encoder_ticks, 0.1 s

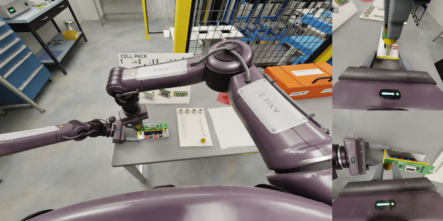R joints 98 -7 -108 77 -73 12 160, 445 101 96, 0 0 -100, 26 -97 0, 24. L joints 75 56 -121 93 -5 39 -132, 445 115 17, 1 -89 -45, -100 -1 0, 64. Torso joints 770. Base. Head -6 53. Camera 130 -4 623, 60 -6 -80, -10 -100 0
3165,1968,819,2927,1219,2183,3869,24,2905,2689,668,3105,1993,2497,541,64,770,0,0,2048,1984,2647

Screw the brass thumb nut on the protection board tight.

3166,1968,818,2927,1219,2184,3864,39,2906,2690,668,3105,1992,2497,541,54,770,0,0,2048,1984,2647
